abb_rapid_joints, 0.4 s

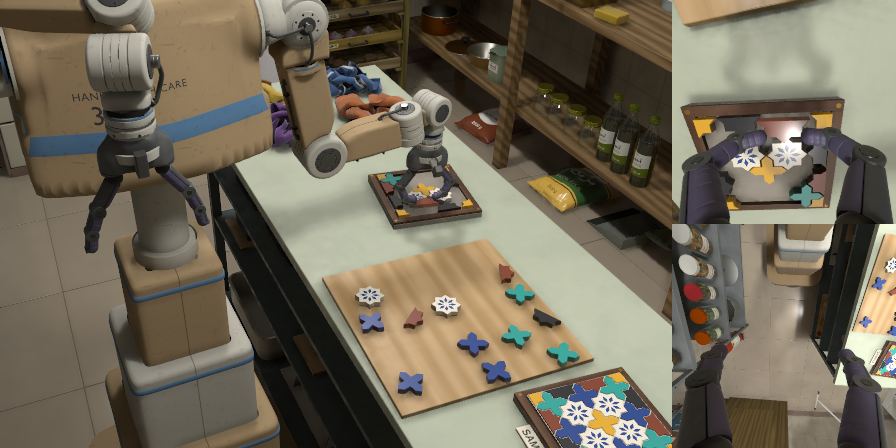R joints 130 -3 -110 72 -83 44 70, 401 -83 1239, 0 0 -100, 0 100 0, 126, tips 0 -74 146, 0 74 147. L joints -2 4 91 98 15 -102 -26, -9 595 848, 1 0 -100, -19 -98 0, 35, tips 0 26 130, 0 -26 130. Torso joints 632. Base. Camera 1271 -207 1843, -74 34 -58, 41 91 0
T_ROB_R: MoveAbsJ [129.7,-2.6,-110.3,71.9,-83.4,44.0,69.8], vmax, fine, tool0;
T_ROB_R: g_MoveTo 126.1;
T_ROB_R: Set_thumb [0.0,-74.4,146.1];
T_ROB_R: Set_index [0.0,73.6,146.7];
T_ROB_L: MoveAbsJ [-2.3,3.7,90.9,98.0,14.6,-102.1,-26.0], vmax, fine, tool0;
T_ROB_L: g_MoveTo 34.9;
T_ROB_L: Set_thumb [0.0,25.8,130.0];
T_ROB_L: Set_index [0.0,-25.7,130.4];
Set_torso [632.2];
Set_base [0.0,0.0,0.0];

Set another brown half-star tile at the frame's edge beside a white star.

T_ROB_L: MoveAbsJ [-2.1,3.5,91.6,96.3,14.7,-99.9,-26.4], vmax, fine, tool0;
T_ROB_L: g_MoveTo 20.3;
T_ROB_L: Set_thumb [0.0,20.1,127.7];
T_ROB_L: Set_index [0.0,-17.1,127.1];
Set_base [0.0,0.1,0.0];
